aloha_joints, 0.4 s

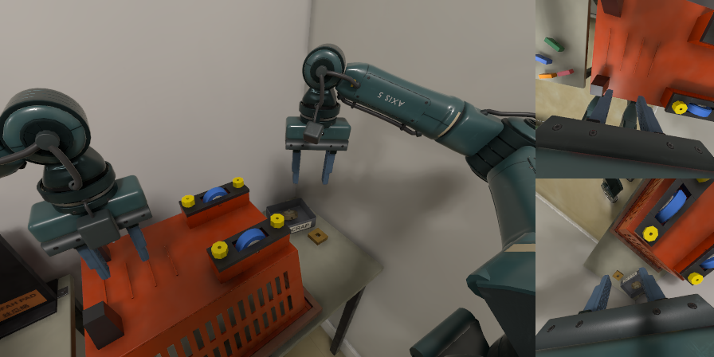R joints 90 62 -70 106 -84 108 75, 425 -307 388, 0 1 -100, 50 87 0, 50. L joints 97 24 -83 105 -82 98 -91, 401 46 366, 0 0 -100, 13 -99 0, 42. Torso joints 418. Base. Camera 107 -41 664, 73 -38 -57, -46 -89 0
[1.687, 0.419, -1.442, 1.832, -1.424, 1.710, -1.584, 0.38, 1.567, 1.088, -1.230, 1.855, -1.467, 1.892, 1.306, 0.45, 0.418, 0.000, 0.000, 0.000]

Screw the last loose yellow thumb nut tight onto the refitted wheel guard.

[1.687, 0.419, -1.442, 1.832, -1.424, 1.711, -1.584, 0.38, 1.574, 1.105, -1.224, 1.834, -1.471, 1.907, 1.267, 0.45, 0.418, 0.000, 0.000, 0.000]
